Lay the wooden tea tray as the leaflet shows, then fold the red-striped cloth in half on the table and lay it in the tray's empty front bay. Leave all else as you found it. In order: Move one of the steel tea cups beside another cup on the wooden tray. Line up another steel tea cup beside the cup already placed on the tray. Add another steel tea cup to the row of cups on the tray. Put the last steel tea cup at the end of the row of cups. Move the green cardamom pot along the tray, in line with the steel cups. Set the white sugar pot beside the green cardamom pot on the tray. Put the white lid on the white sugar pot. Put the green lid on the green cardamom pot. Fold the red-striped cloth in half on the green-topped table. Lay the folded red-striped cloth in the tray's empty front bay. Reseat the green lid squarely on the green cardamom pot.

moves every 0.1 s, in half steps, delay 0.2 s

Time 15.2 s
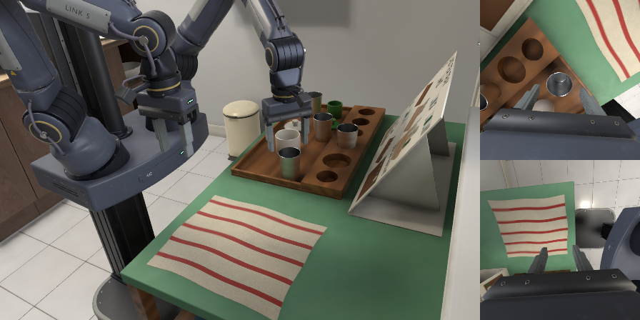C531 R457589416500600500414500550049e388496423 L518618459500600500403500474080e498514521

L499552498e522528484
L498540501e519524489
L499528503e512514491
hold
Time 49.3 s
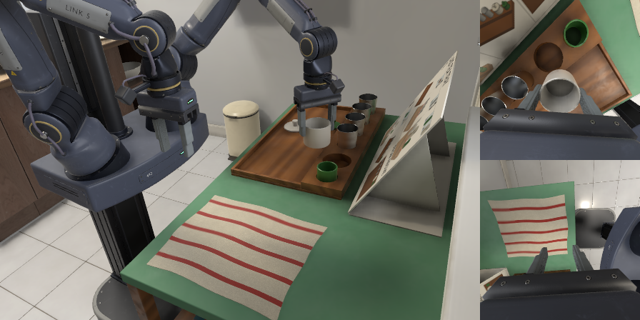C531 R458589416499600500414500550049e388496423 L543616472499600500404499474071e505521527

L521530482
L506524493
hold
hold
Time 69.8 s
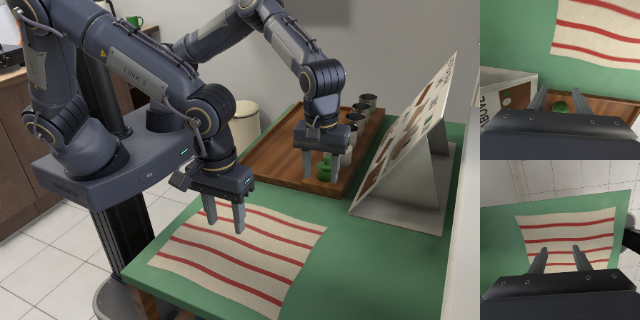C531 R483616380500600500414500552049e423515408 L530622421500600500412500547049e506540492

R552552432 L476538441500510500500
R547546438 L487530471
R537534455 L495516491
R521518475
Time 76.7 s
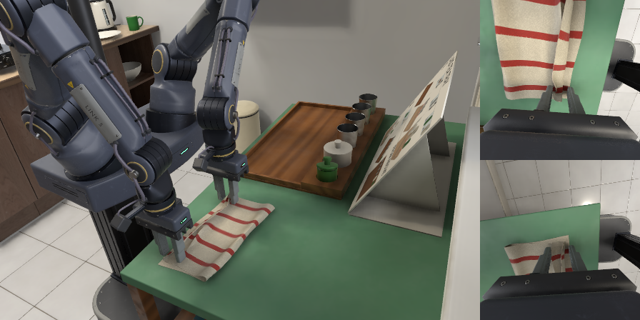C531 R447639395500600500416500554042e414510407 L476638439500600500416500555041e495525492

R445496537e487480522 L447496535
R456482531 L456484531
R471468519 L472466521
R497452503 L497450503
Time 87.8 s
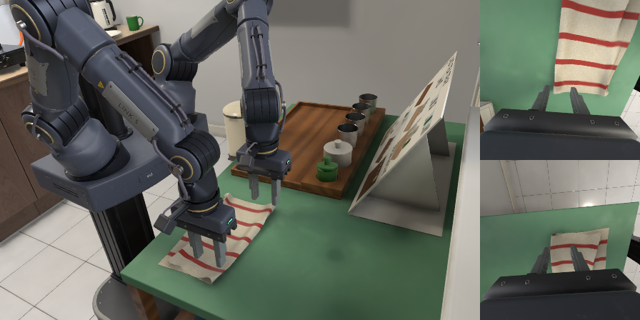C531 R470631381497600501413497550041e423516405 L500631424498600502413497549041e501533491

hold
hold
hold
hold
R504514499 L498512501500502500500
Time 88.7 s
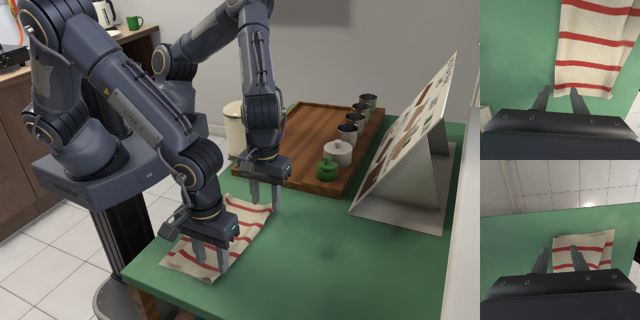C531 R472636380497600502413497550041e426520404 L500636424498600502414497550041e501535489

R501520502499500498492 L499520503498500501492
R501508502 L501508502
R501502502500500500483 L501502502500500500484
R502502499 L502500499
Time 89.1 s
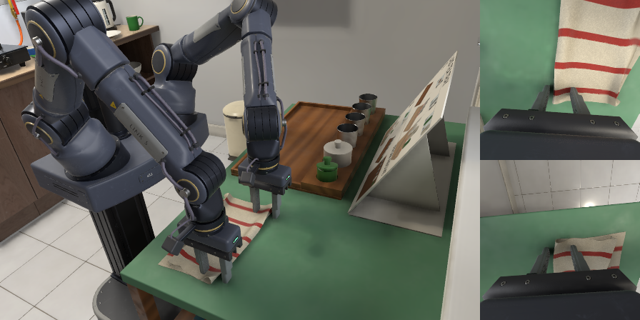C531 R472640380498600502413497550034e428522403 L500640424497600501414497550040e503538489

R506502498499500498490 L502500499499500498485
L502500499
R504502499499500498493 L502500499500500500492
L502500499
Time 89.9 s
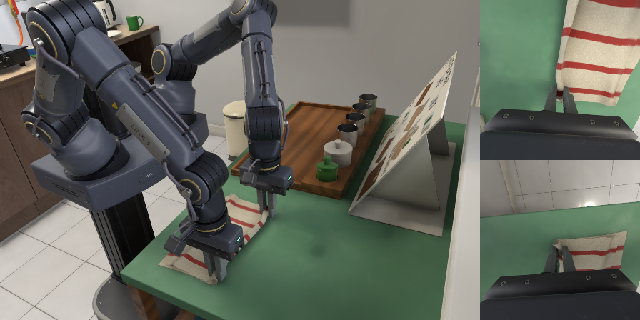C531 R473640380497600502414497550010e429523402 L501640424498600502414497550011e503539488

R502502499499500498495 L502500499499500498495
hold
R501498502 L501496502
R501494502 L501492502
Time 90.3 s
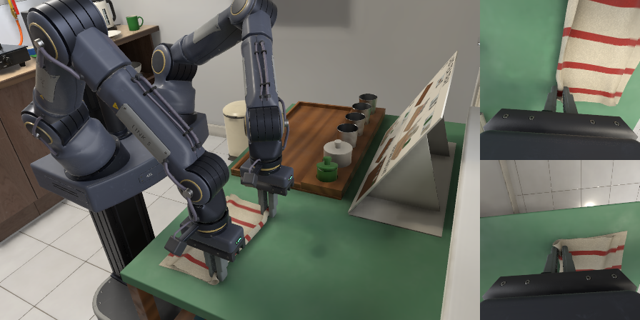C531 R473640379498600502414497550003e429523402 L501640423498600502414498550011e503539488

R500490500 L501488502
R498484501 L498484501
R499482503 L496482501
R499486503 L499486503
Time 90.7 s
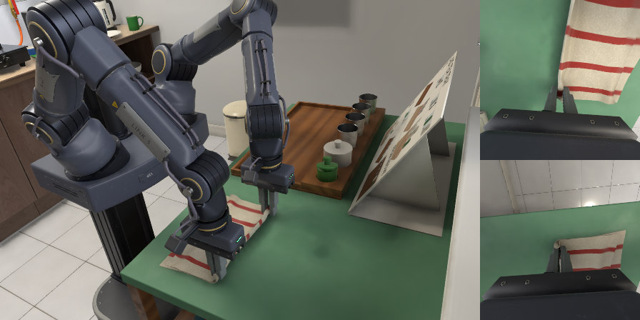C531 R474638379498600502414497550003e428522403 L502638423498600501414498550011e502538489

hold
hold
hold
hold
R486476507 L486476509
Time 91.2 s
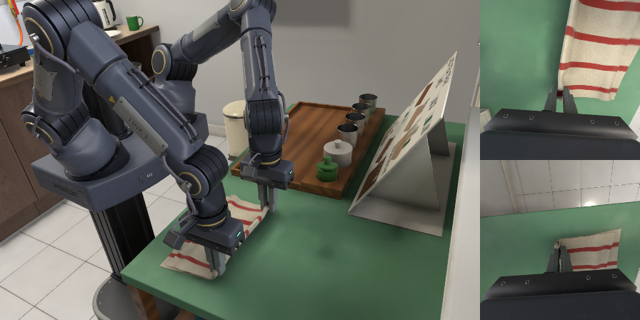C531 R474637379498600502414497550003e427521403 L502637423498600501414498550011e502537489

R472450517 L472452517
R461428527 L459428528
R455418534 L456416536
R460410540 L460410542
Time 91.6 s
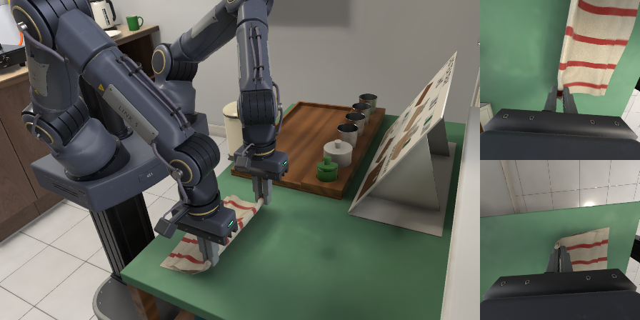C531 R469628382498600502414498550003e420514406 L497628426498600501414498550011e500529494

R467410548 L466410551
R478414561498498501500 L474416563500500500500
R488426571 L485426574
R503442584 L498442588500500500500
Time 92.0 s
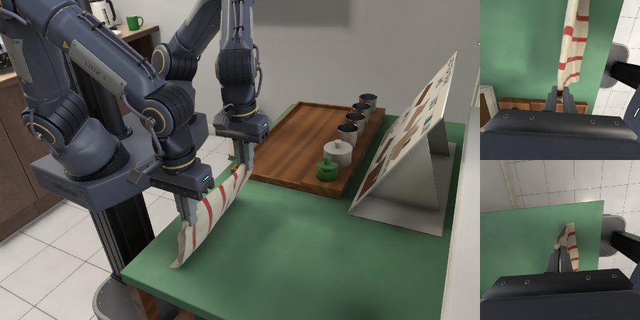C531 R461607395499600501413499550003e405502415 L489607439499600501414499550011e494515507

R516460594500500500500 L512462596
R525478602e506488534 L525480602
R528492600 L529492602500500500500
R533498601 L534498603
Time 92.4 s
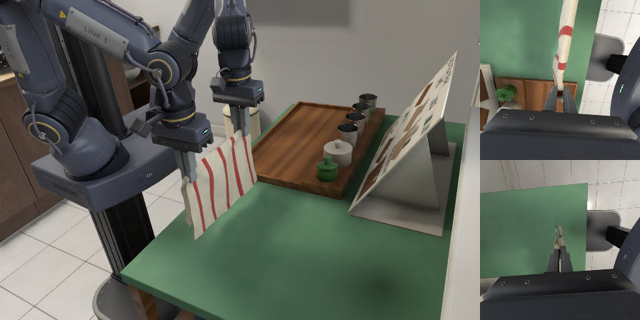C531 R464600412499600500413499550003e400498423 L491600457499600500414499551011e489506527

R534500603 L534500603
R533500601 L533500601
R535500600 L533500601
R535498600499500498500 L534498603
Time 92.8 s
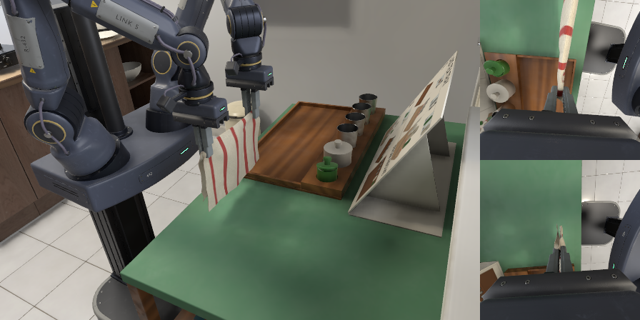C531 R472600434499600500413499550003e407498429 L499600479499600500414499551011e480502544

R533498601 L534498603
R533498601 L534498603
R532500599 L532500599501500497500
R533500601e540512556 L532500599
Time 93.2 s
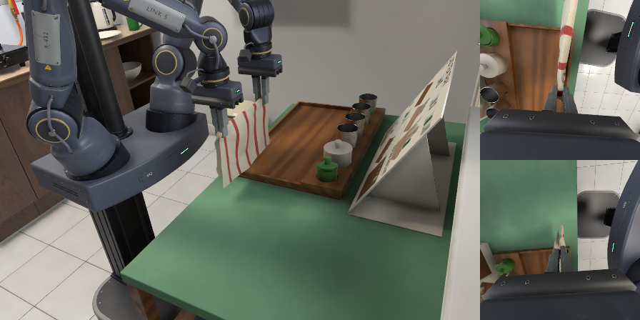C531 R480600456499600499413500550003e416499438 L506600501499600500414499551011e468499554

R532500599 L532500599
R536504598 L537502599
R538508586 L539506588
R537516561 L538514563
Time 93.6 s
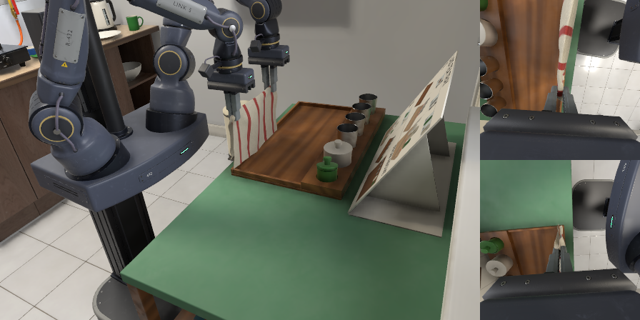C531 R489601480499600499413499550003e426503450 L516601525500600500414500550011e460497557

R535524532 L535524532
R537534503 L537532503
R539540484 L537540484
R540544475 L538544475
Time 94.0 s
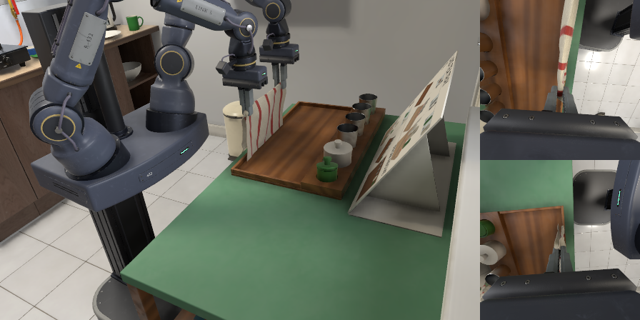C531 R497607486499600499413499550003e435509457 L524607531499600500414499551011e467499556

R538544475 L538542475e566530499
R538544475 L538542475
R538544475 L539544477
R538544475 L540544475
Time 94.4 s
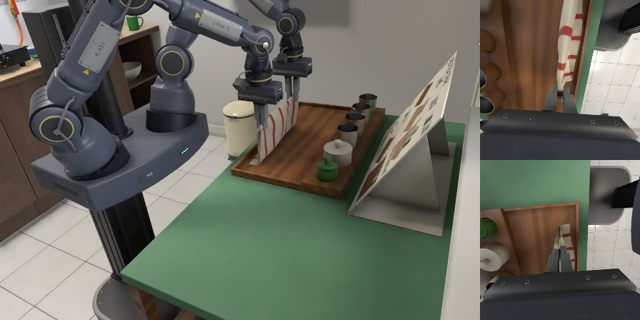C531 R506617480499600500413499550003e443517456 L533617525499600500414499550011e481505556

R540544475 L540544475
R540544475 L540544475
R538544475 L539542477
R538546475 L539544477
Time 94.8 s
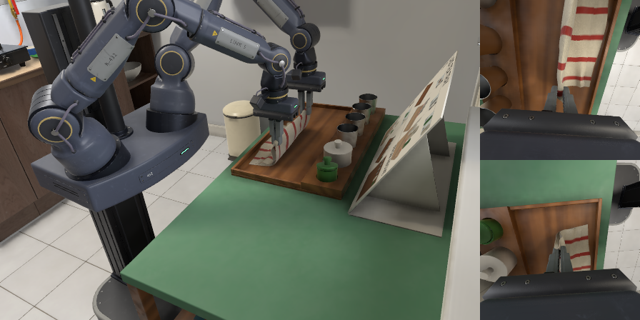C531 R514626476499600500413499550003e451526454 L541626521499600500414499551011e494513553

R539544477 L539542477
R535538479 L534538477
R527532481 L527532481
R515518488 L516518490
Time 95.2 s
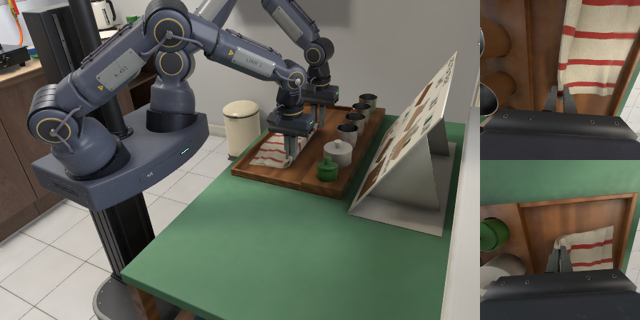C531 R523635471499600500413499550003e458536453 L550635516499600500414499551011e504522548

hold
hold
hold
hold
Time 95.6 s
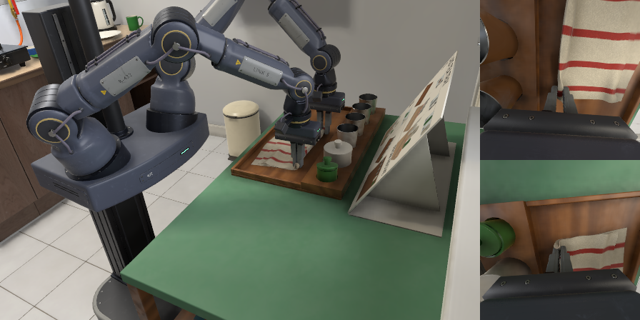C531 R525638469499600500413499550003e460539453 L552638514500600500414500551011e506524547

hold
R497500497 L497498499
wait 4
R497496499500500500527 L498496501500498500519
hold
R497496499 L498496501
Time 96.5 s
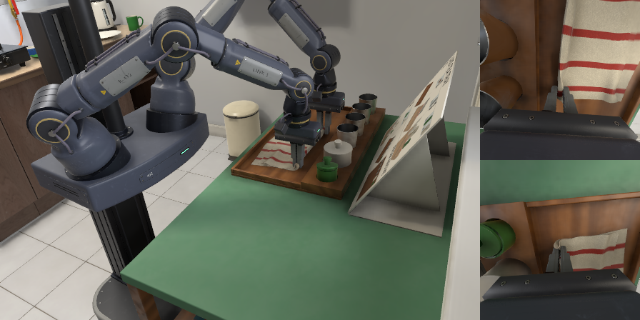C531 R525638469499600500413499550003e460539452 L552638514500600500414500550011e506524547

R497492499 L497492499
R497476499 L497476499
R496458501 L497458499
R491434503 L492432503
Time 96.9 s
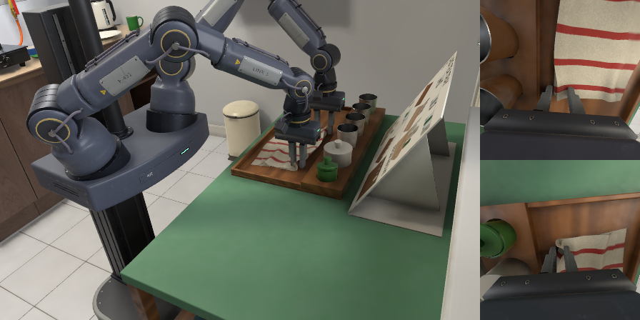C531 R525637469499600500413499550029e459538452 L552637514499600500413499550030e505523547

R486414507499500498540 L485412506500502500540
R469404516 L471406515
R455410523 L456410525500500500500
R445418529e451438512 L443418530
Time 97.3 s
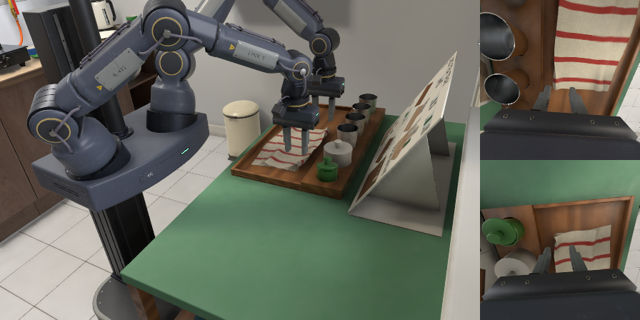C531 R523621470500600500413500550051e453527452 L550621515500600500414500550051e495514551

R436424534e445440514 L438424534
R433424538e443444508 L434426535
R436428534e446452505 L436428534
R448442528e456464503 L446442528
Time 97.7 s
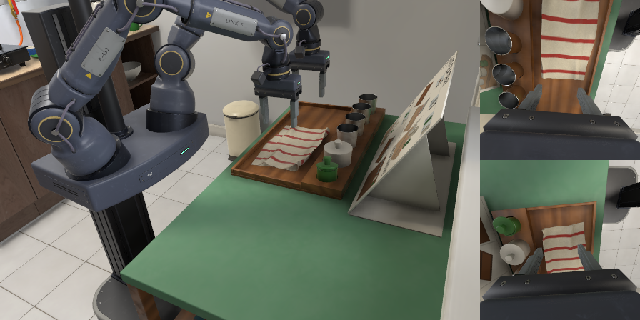C531 R509602478500600499413501550070e440513454 L536602523500600500413500550070e476503555

R461458521e469476503 L461456521
R478478510501500502500e485488501 L480478509
L492492503
hold
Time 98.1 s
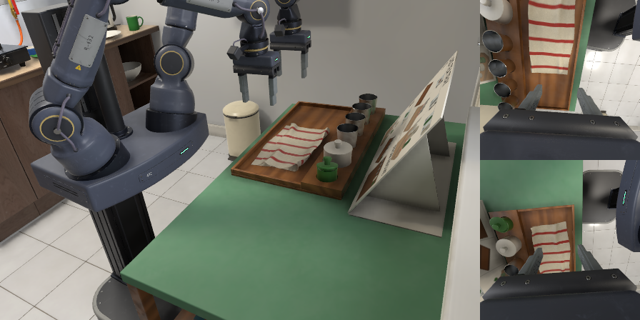C531 R501592483500600499413500550070e433507454 L528592528500600500413500550070e464498557

hold
hold
hold
hold
L497498499
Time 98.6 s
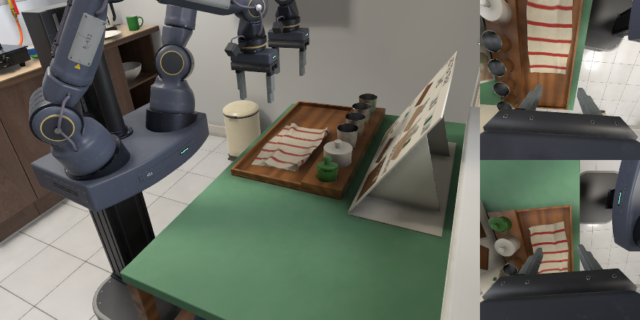C531 R501592483499600500413500550070e433507454 L528592528500600500413500550070e464498557

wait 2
R486498480 L501502474498500501472
R473498455 L506506447496500500500
R459498428 L511510421494500500500
R449498412 L514512405492500501500
R443498402 L516514398490500502500
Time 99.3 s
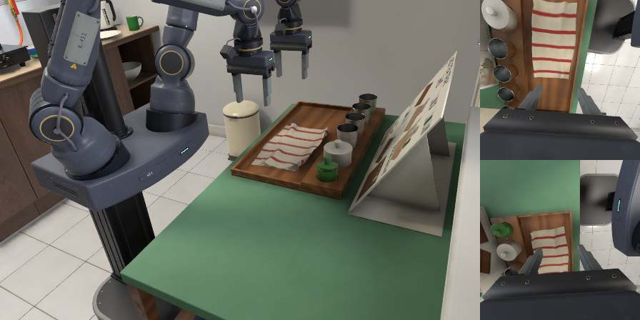C531 R495592471500600500413500550070e428504449 L530594515499600497413501550056e470500556

R440498401 L515514396490500502500
R440498401 L516514398490500502500
R440500401 L516512398490500502500
R440500401 L516512398490500502500
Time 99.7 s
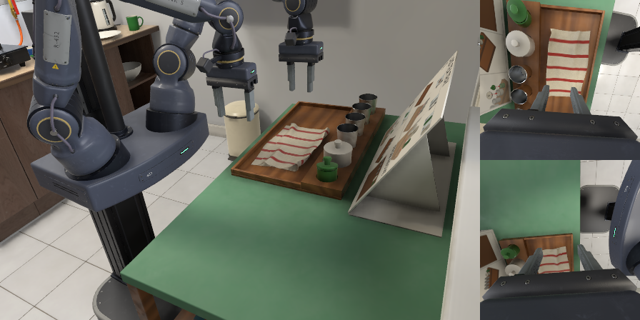C531 R482592450500600500413500550070e415499437 L534598493497599490413503550042e484505550

R443498404 L517514400492500501500
R443498404 L517514400492500501500
R445500407 L516514398490500502500
R456500427 L516518398490500502500
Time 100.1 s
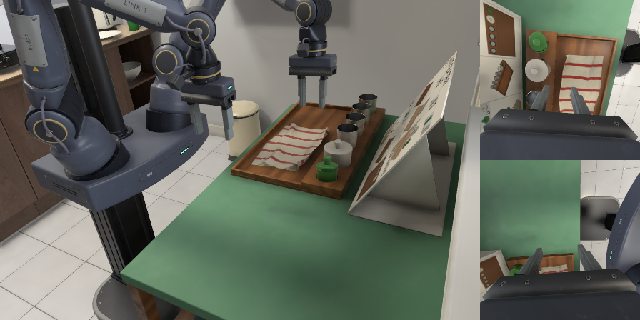C531 R472592432500600500413500550070e403497428 L538600474496599485413504550042e496512540

R469498452 L514526405489500500500
R485498478 L508544424489500500500
R493498494 L504558441492500501500
L500550466494500500500
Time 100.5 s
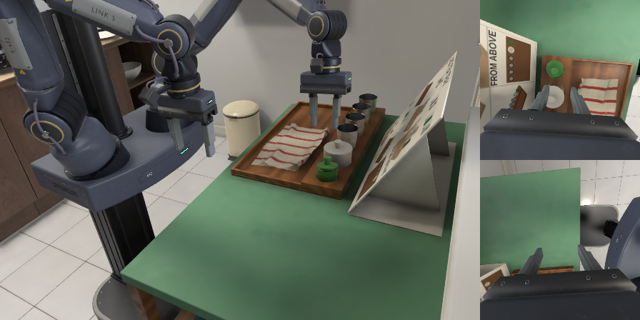C531 R465593420500600500413500549070e396496425 L541607453494597477413506549042e505520528

L496536484
L497516497497498499500
L498504501
hold
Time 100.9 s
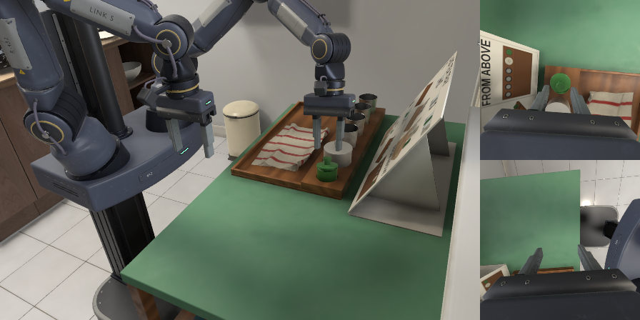C531 R465592420500600500413500550070e396496425 L541615448494597475413508549042e508525524

hold
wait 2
L495518498496500500500
L493536492
L495536491496502500500
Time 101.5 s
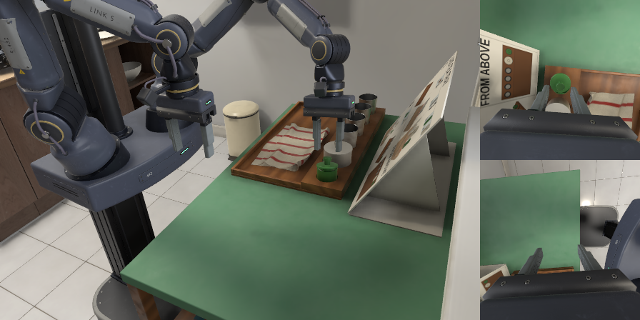C531 R465592420500600500413500550070e396496425 L541616448495596474413508549042e508525525

L497524492
L497512497500500500500
hold
hold
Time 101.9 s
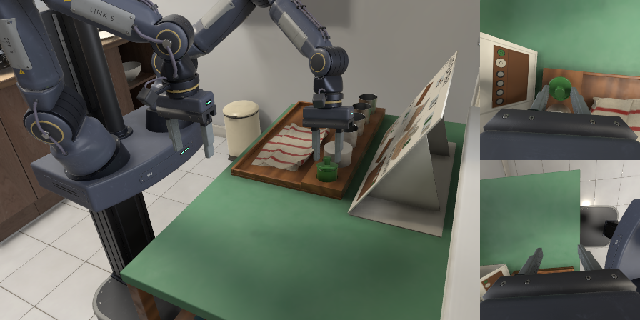C531 R465592420499600500413500550070e396496425 L540623447494596472413509549042e510528523

L499498503499500498460
L498498501499500498460
L498498501500500500460
hold
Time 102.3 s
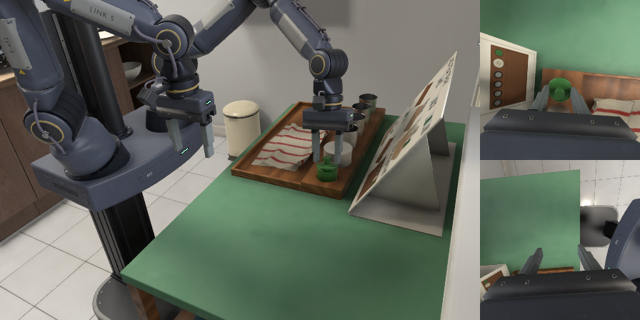C531 R465592420500600500413500550070e396496425 L540623447495596472413510549042e510528523

L500498500500500500470
hold
L498496501
L499486503504500499500
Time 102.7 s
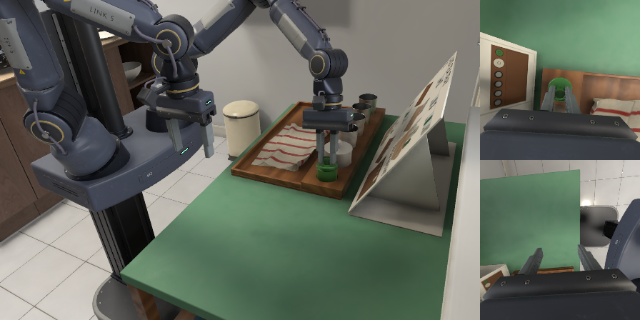C531 R465592420500600500413500550070e396496425 L540623447495596472413510549018e510528523

L499474503512500498500
L499464503524500495500
L500462504532500495500
L497462503532500495500
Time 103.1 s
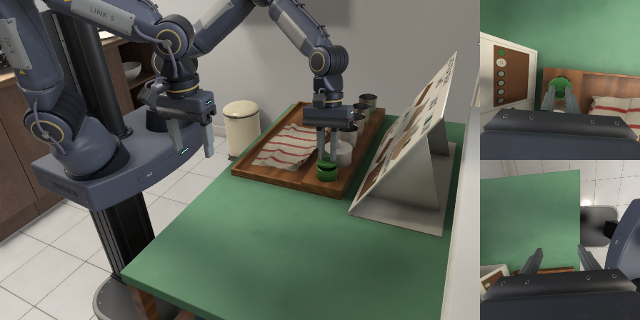C531 R465592420499600500413500550070e396496425 L540619447496597478413507549018e508525519

L497468503528500494500
L499480503516500496500
hold
hold
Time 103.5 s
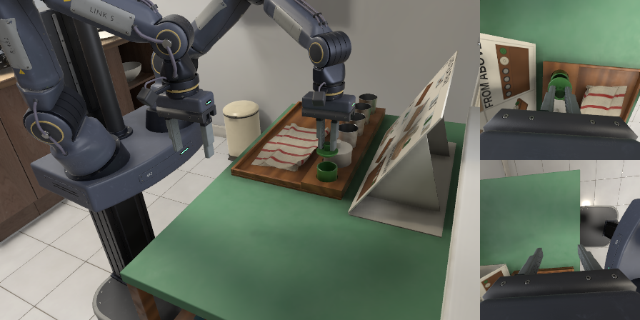C531 R465592420500600500413500550070e396496425 L540612447500600499414500550018e504524511

hold
L498498501
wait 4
L499500503
hold
hold
